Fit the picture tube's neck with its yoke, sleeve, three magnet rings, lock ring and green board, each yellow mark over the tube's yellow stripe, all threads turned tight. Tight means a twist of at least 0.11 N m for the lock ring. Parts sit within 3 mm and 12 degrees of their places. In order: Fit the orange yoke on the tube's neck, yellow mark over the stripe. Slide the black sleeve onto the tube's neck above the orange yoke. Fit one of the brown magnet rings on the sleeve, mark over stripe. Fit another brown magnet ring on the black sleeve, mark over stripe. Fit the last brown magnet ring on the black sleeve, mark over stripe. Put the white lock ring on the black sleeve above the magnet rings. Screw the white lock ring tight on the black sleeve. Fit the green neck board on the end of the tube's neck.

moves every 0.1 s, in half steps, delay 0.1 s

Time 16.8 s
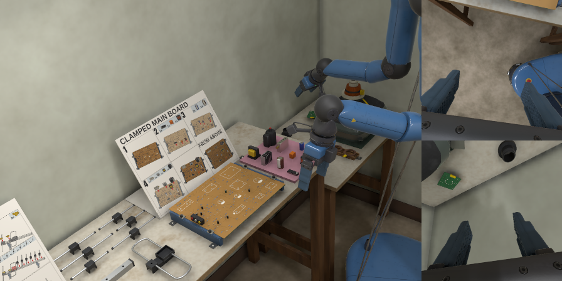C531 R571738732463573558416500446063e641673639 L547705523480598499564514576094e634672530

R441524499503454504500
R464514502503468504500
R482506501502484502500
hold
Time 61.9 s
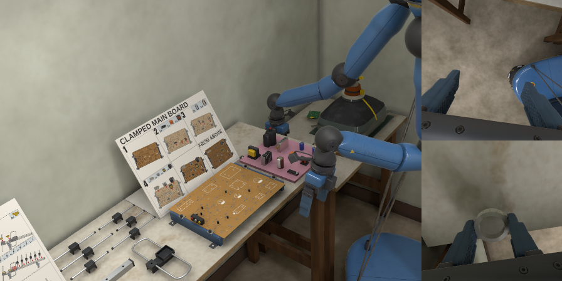C531 R540779690500600500573500432048e603684656 L547727523480598499564514576094e633696530

R500460500e500462500 L500462500e500460500
R500460500e502462500 L500460500e500460500
R500460500e502462500 L500460500e500460500
R502462500e500462500 L500460500e500460500
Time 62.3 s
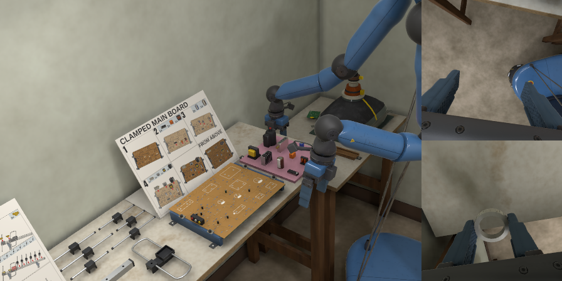C531 R540772690500600500573500432048e603677656 L547719523480598499564514576094e634689530

R502464500e500460500 L500464500e502460500
R500462500e500460500 L500462500e500460500
R498460500e500462500 L500460500e500460500
R500462500e500462500 L500462500e500460500
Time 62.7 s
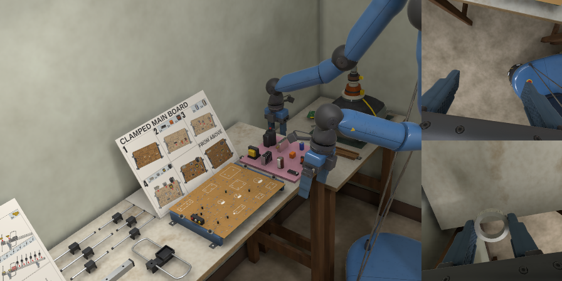C531 R540762690500600500573500432048e603666656 L547709523480598499564514576094e633679530

R500468500e496458503 L500470500e504460499
R500480500e492462503 L500482500e506466501
hold
L502498500
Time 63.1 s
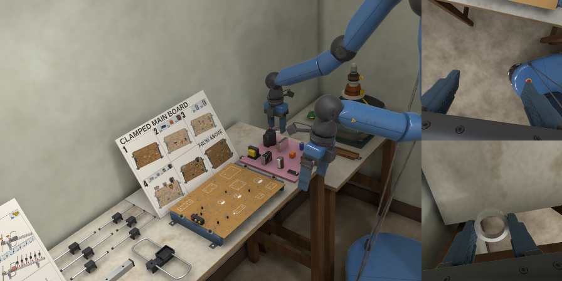C531 R541758690500600500573500432048e601659657 L547705523480598499564514576094e634672530

hold
hold
hold
R516490514
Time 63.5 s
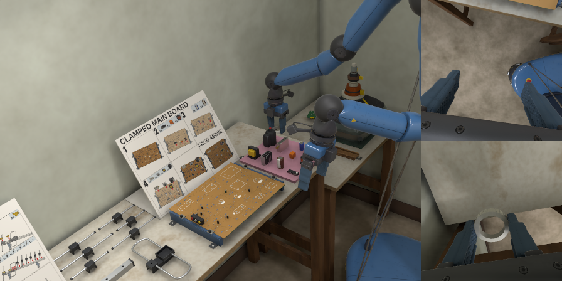C531 R540758690500600500573500432048e601659657 L547705523480598499564514576094e634672530

R533480533
R555466554
R571456568
R581450579
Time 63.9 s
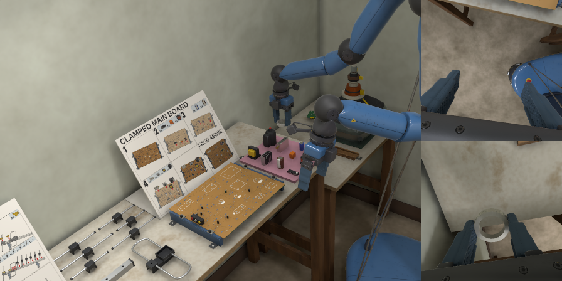C531 R551751701500600500573500432048e613665657 L547705523480598499564514576094e634672530

R582448584
R581448589
R579450591
R577452593
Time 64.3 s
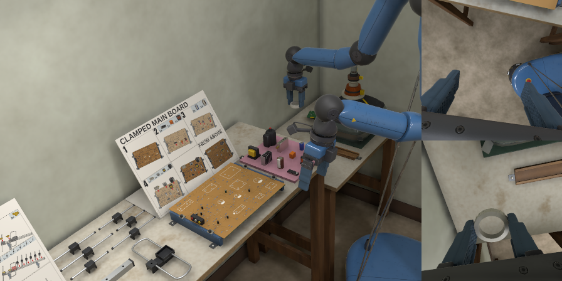C531 R567741717500600499573500432048e620666659 L547705523480598499564514576094e634672530

R577452595
R579450593 L500500500
R582450588
R586448584502500500500
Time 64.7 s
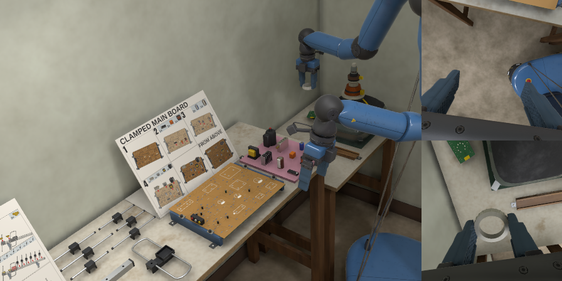C531 R587729740500600499573500432048e625664670 L547705523480598499564514576094e634672530

R589446575
R597442562
R603440549
R609444526
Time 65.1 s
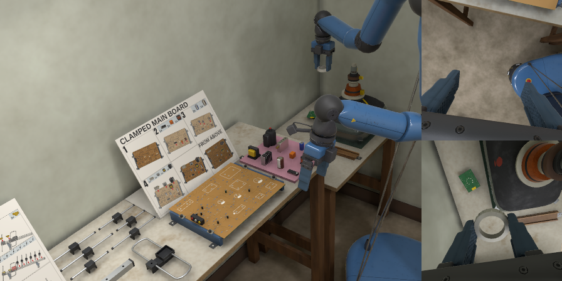C531 R608716754500600500573501432048e631661677 L547705523480598499564514576094e634672530

R614448503
R607464471
R591480447
R562496446
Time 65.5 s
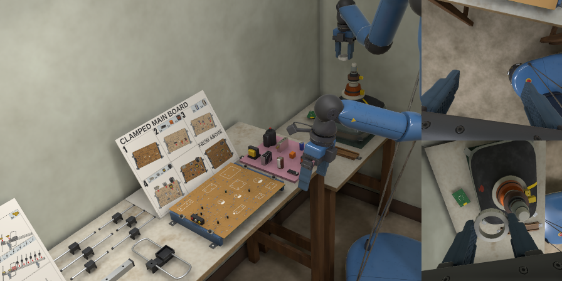C531 R629708751499600501573501432048e638664674 L547705524480598499564514576094e634672530

R534506456
R512508476
hold
R500502500
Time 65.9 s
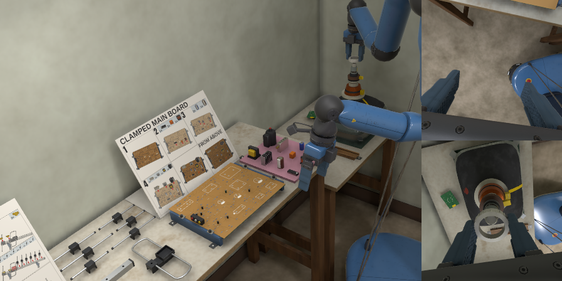C531 R636709743500600501573500432048e642668666 L547705523480598499564514576094e634672530

hold
R500502498
R500514500
R500532500
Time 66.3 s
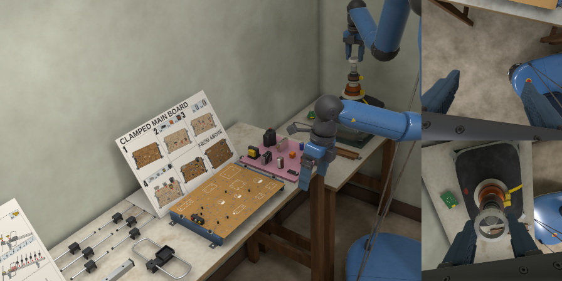C531 R636709743500600500573500432048e642668666 L547705523480598499564514576094e634672530

R500548500
R500554500
R500546500500500500500
R500534500
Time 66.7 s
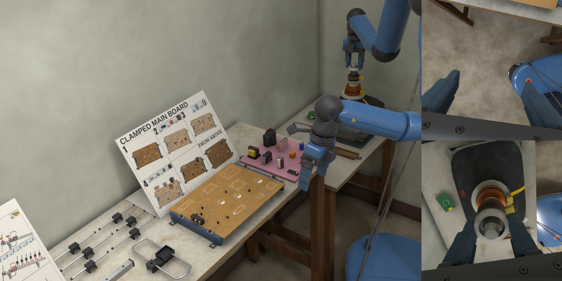C531 R636720743500600500573500432048e642668664 L547705523480598499564514576094e634672530

R500524500
R500518500
R500510500
hold
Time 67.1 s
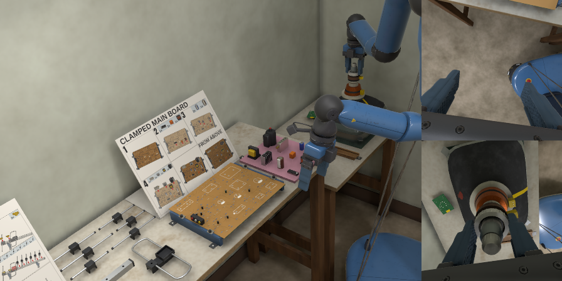C531 R636725743500600500573500432048e642668664 L547705523480598499564514576094e634672530

hold
R500506500
R500510500500504500500
R500512500500524500500
R500512500500548500500
